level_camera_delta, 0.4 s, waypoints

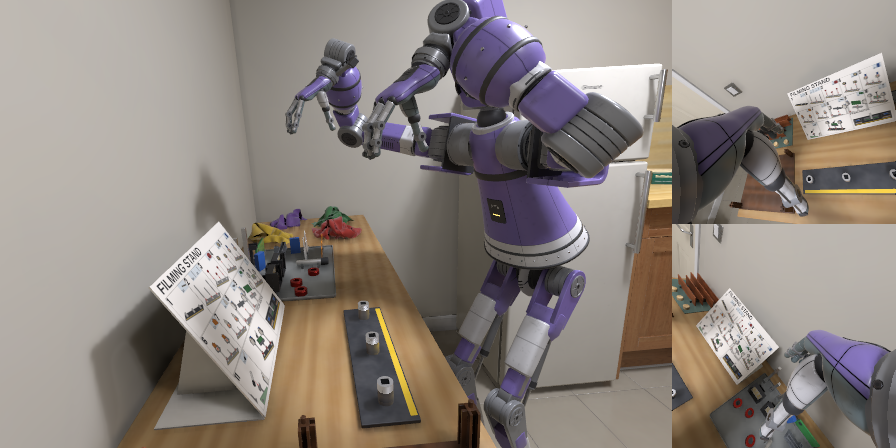R -64 -8 1049, 0 100 0, -90 0 -44, 96, tips 15 -12 123, 21 106 124, 4 106 125, -13 107 122. L 106 40 665, 0 100 0, 90 0 44, 96, tips 15 12 123, 21 -106 124, 4 -106 125, -13 -107 122. Base. Camera 1283, -2 25 97, 100 6 0

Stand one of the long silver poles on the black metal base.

R500500500500500500476i494500500m502437457r502432458 L500500500 B500500500
